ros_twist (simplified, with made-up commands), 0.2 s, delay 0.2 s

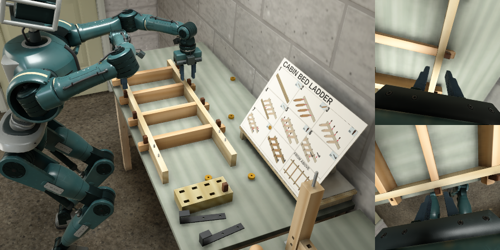R 311 102 109, 0 0 -100, 23 -97 0, 31. L 585 131 113, 0 0 -100, 97 25 0, 39. Base. Camera 436 -1335 964, 8 79 -60, 99 -10 0

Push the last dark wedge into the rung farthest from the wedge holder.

right_twist: {linear: {x: 0.000, y: 0.000, z: 0.000}, angular: {x: 0.00, y: 0.00, z: 0.00}}
right_gripper: {position: 0.031}
left_twist: {linear: {x: 0.000, y: 0.000, z: 0.000}, angular: {x: 0.00, y: 0.00, z: 0.00}}
left_gripper: {position: 0.039}
cmd_vel: {linear: {x: 0.034, y: 0.017}, angular: {z: 0.12}}
